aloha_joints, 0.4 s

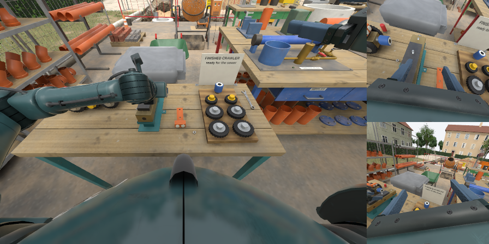R joints 19 72 22 139 -113 55 12, 432 -276 1252, 93 35 -7, 35 -86 36, 110. L joints 78 38 -81 124 31 -90 -98, 514 111 1003, 80 1 -60, 1 -100 0, 76. Torso joints 372. Base. Head 0 50. Camera 106 0 1295, 64 0 -77, 0 -100 0
[1.367, 0.666, -1.419, 2.165, 0.533, -1.574, -1.708, 0.69, 0.335, 1.249, 0.380, 2.419, -1.978, 0.957, 0.202, 1.00, 0.372, 0.000, 0.000, 0.000, 0.001, 0.872]

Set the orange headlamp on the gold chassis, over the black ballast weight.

[1.272, 0.449, -1.547, 2.136, 0.354, -1.704, -1.542, 0.69, 0.335, 1.249, 0.381, 2.419, -1.977, 0.957, 0.202, 1.00, 0.372, 0.000, 0.000, 0.000, 0.001, 0.871]
